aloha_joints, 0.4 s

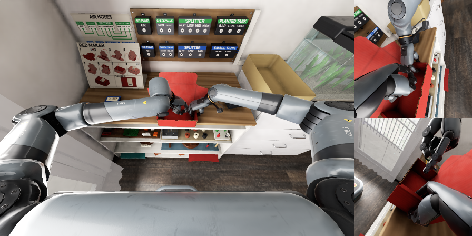R joints 58 56 -74 94 105 -44 -50, 556 -114 829, 0 0 -100, 10 100 0, 5, tips 16 37 122, 25 58 124, 6 60 123, -14 62 120. L joints 55 49 -68 120 50 -66 39, 490 0 925, -11 11 -99, -70 69 16, 0, tips 36 -77 94, 29 -110 121, 6 -40 65, -13 -38 59. Torso joints 679. Base. Head 0 55. Camera 122 0 1423, 57 0 -82, 0 -100 0
[0.955, 0.850, -1.190, 2.103, 0.880, -1.157, 0.684, 0.00, 0.036, -0.077, 0.094, 0.029, -0.110, 0.121, 0.006, -0.040, 0.065, -0.013, -0.038, 0.059, 1.006, 0.975, -1.300, 1.632, 1.827, -0.770, -0.872, 0.06, 0.016, 0.037, 0.122, 0.025, 0.058, 0.124, 0.006, 0.060, 0.123, -0.014, 0.062, 0.120, 0.679, 0.000, 0.000, 0.000, -0.002, 0.961]

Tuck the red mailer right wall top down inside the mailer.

[0.971, 0.648, -1.249, 2.096, 0.677, -1.380, 1.101, 0.00, 0.036, -0.078, 0.095, 0.029, -0.110, 0.121, 0.006, -0.040, 0.065, -0.013, -0.038, 0.059, 1.020, 0.975, -1.324, 1.627, 1.844, -0.759, -0.881, 0.00, 0.016, 0.045, 0.120, 0.024, 0.054, 0.123, 0.006, 0.056, 0.122, -0.014, 0.062, 0.120, 0.679, 0.000, 0.000, 0.000, -0.001, 0.961]
